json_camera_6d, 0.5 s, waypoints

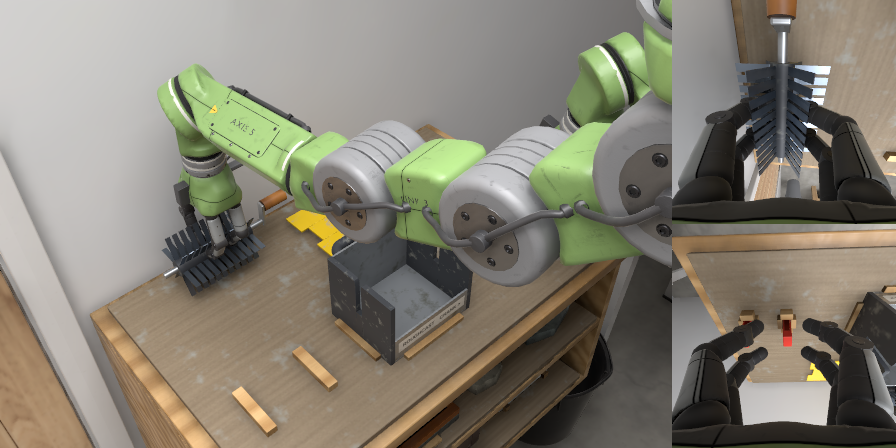R 296 -31 1045, -13 58 81, -77 46 -45, 42, tips 18 -29 146, 18 29 147, -18 29 147, -18 -28 147. L -178 24 1079, -1 70 71, 64 55 -53, 12, tips 18 11 145, 18 -17 146, -18 -17 146, -18 11 146. Base. Camera 812, -5 -74 -67
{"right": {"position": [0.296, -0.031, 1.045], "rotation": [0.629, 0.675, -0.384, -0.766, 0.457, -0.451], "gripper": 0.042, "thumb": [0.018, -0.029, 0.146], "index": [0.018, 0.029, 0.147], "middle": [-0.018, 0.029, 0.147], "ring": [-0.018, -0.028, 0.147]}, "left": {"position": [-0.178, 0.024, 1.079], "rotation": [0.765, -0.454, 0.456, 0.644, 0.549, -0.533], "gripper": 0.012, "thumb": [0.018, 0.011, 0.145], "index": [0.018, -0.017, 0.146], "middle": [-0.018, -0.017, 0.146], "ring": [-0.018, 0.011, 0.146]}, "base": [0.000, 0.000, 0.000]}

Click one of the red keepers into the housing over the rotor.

{"right": {"position": [0.310, -0.087, 1.112], "rotation": [0.648, 0.611, -0.455, -0.759, 0.468, -0.452], "gripper": 0.042, "thumb": [0.018, -0.029, 0.146], "index": [0.018, 0.029, 0.147], "middle": [-0.018, 0.029, 0.147], "ring": [-0.018, -0.029, 0.147]}, "left": {"position": [-0.105, -0.026, 1.000], "rotation": [0.766, -0.453, 0.456, 0.642, 0.552, -0.532], "gripper": 0.000, "thumb": [0.018, -0.012, 0.132], "index": [0.018, 0.020, 0.124], "middle": [-0.018, 0.020, 0.124], "ring": [-0.018, -0.024, 0.122]}, "base": [0.000, 0.000, 0.000]}
